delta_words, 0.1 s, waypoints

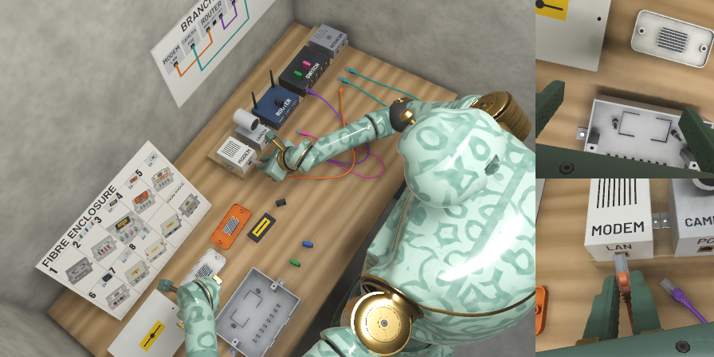R -155 1221 656, -63 71 31, 44 0 90, 12. L -297 1146 233, -22 96 16, 58 0 81, 110. Base. Camera 1303, -10 89 44, 99 11 0

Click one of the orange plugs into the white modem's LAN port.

R left 8 down 23 away 1 tipaway 0 close 12 L down 1 near 1 B500500500
